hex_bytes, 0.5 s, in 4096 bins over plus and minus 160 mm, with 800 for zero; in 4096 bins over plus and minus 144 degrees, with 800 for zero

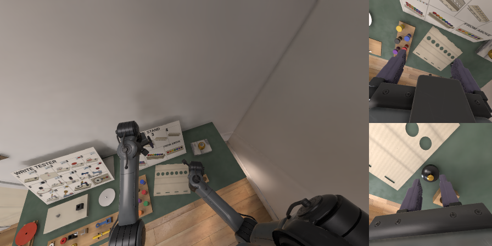R 63 911 185, 0 100 0, 51 0 86, 36. L -227 634 259, 0 100 0, 84 0 54, 94. Base. Camera 1792, 0 82 57, 100 0 0

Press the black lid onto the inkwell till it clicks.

8047F88CB8008008009D0800800800800800800000800800800
